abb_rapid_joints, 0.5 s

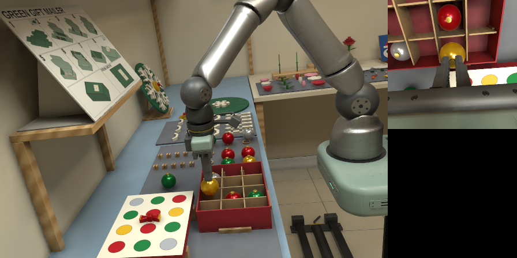R joints 7 27 38 109 -21 51 42, 475 190 125, 0 0 -100, 1 100 0, 9. Torso joints 469. Base. Camera 384 972 551, 13 -93 -35, -99 -8 -14
MoveAbsJ [7.0,26.9,38.3,108.9,-21.1,51.4,42.5], vmax, fine, tool0;
g_MoveTo 9.2;
Set_torso [469.4];
Set_base [0.0,0.0,0.0];

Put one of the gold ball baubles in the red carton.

MoveAbsJ [4.2,31.2,35.0,111.0,-24.7,45.4,45.3], vmax, fine, tool0;
g_MoveTo 6.5;
